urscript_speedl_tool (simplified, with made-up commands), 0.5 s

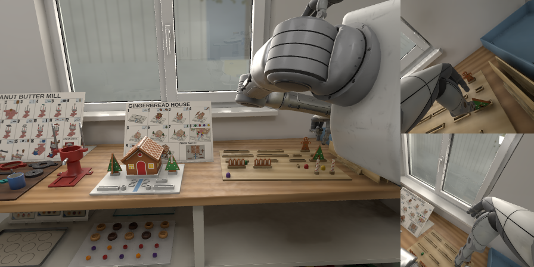R 389 -114 922, -30 94 13, -20 -19 96, 104, tips 9 -10 133, 25 112 135, 7 113 135, -11 113 131. L 520 321 980, -1 100 6, 5 6 -100, 15, tips 15 -28 134, 16 -73 136, 7 -46 80, -11 -44 71. Base. Camera 1281, -1 27 96, 100 2 0

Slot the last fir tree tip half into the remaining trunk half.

right: speedl(in_tool([0.000, 0.000, 0.000, 0.00, 0.00, 0.00]), a=5)
right: rq_move(0)
right: set_thumb([0.000, 0.000, 0.000])
right: set_index([0.000, 0.000, 0.000])
right: set_middle([0.000, 0.000, 0.000])
right: set_ring([0.000, 0.000, 0.000])
left: speedl(in_tool([-0.006, 0.000, 0.002, 0.00, 0.00, 0.00]), a=5)
left: rq_move(218)
left: set_thumb([0.000, 0.000, 0.000])
left: set_index([0.000, 0.000, 0.000])
left: set_middle([0.000, 0.000, 0.000])
left: set_ring([0.000, 0.000, 0.000])
set_base([0.000, 0.000, 0.000])
